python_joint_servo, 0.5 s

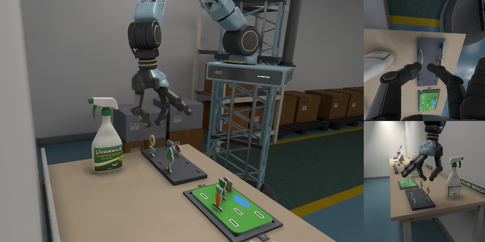R joints 38 42 32 112 -30 41 -134, 625 -114 143, -10 6 -99, -83 55 12, 13, tips 0 -19 175, 30 125 157, 0 17 178, -30 124 157. Torso joints 486. Camera 1365 374 396, -86 -44 -27, -47 88 5
arm.servo_j([0.663, 0.741, 0.566, 1.962, -0.517, 0.708, -2.334])
arm.gripper.move(0.013)
arm.move_thumb(0.000, -0.019, 0.175)
arm.move_index(0.030, 0.125, 0.157)
arm.move_middle(0.000, 0.017, 0.178)
arm.move_ring(-0.030, 0.124, 0.157)
torso.move(0.486)

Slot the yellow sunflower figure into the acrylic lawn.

arm.servo_j([0.642, 0.775, 0.539, 1.963, -0.546, 0.665, -2.312])
arm.move_thumb(0.000, -0.020, 0.176)
arm.move_index(0.030, 0.124, 0.158)
